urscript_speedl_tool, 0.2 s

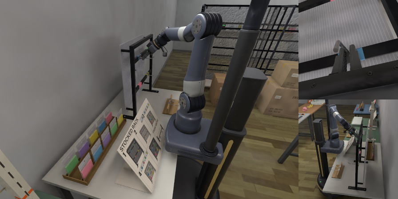R -35 294 1016, -67 71 19, -26 1 -97, 9. Base. Camera 749, 1 53 85, 100 -1 0

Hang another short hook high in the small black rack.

speedl(in_tool([0.000, 0.000, 0.000, 0.00, 0.00, 0.00]), a=5)
rq_move(191)
set_base([0.000, 0.000, 0.00])
